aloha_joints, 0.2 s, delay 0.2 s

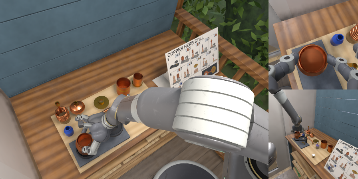R joints -28 50 -32 114 104 43 -50, 676 90 136, 49 30 -82, 54 -84 2, 56, tips 0 -41 175, 30 95 177, 0 38 178, -30 95 176. Torso joints 925. Base. Camera 424 313 940, 16 -56 -81, -92 -38 7
[-0.489, 0.867, -0.554, 1.996, 1.818, 0.759, -0.869, 0.37, 0.000, -0.041, 0.175, 0.030, 0.095, 0.177, 0.000, 0.038, 0.178, -0.030, 0.095, 0.176, 0.925, 0.000, 0.000, 0.000]

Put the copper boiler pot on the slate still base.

[-0.485, 0.905, -0.547, 1.983, 1.853, 0.772, -0.901, 0.27, 0.000, -0.022, 0.171, 0.030, 0.095, 0.177, 0.000, 0.008, 0.169, -0.030, 0.095, 0.176, 0.925, 0.000, 0.000, 0.000]
